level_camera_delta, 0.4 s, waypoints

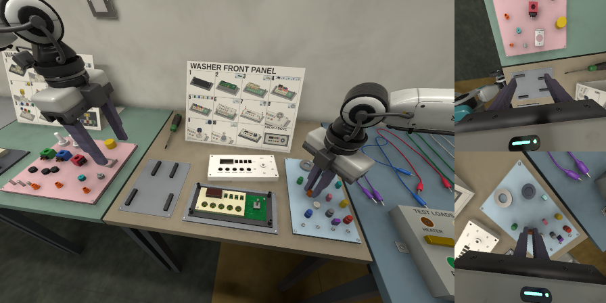R 234 416 272, 0 100 0, 50 0 -87, 13. L -289 304 323, 0 100 0, 14 0 99, 77. Base. Camera 452, 0 70 71, 100 0 0

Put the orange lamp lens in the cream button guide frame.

R490461499500501500497 L500500500500500500500 B500500500
